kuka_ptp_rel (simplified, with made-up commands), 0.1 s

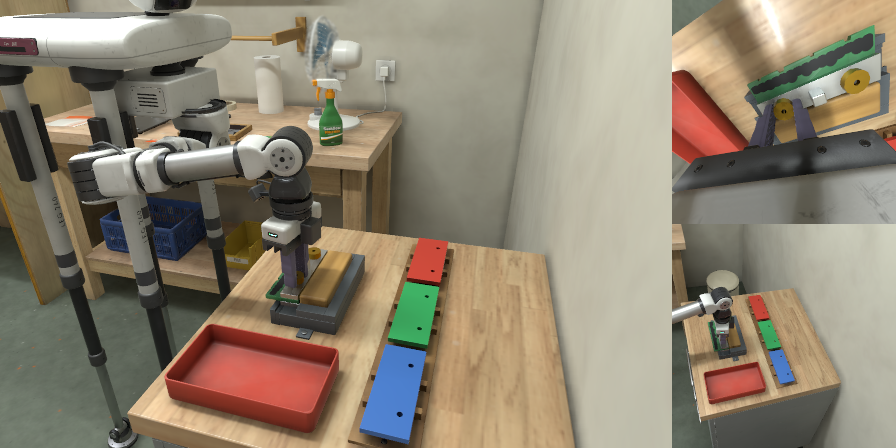R joints 91 99 -78 98 -79 100 -161, 624 -330 70, 0 0 -100, 16 99 0, 25. Torso joints 552. Base. Camera 923 -956 522, -30 84 -46, 94 33 -2

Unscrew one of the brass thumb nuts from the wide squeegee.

PTP_REL {A1 0.11, A2 0.66, A3 -0.64, A4 -0.09, A5 0.56, A6 -0.76, A7 11.70}
GRIP(40.4)
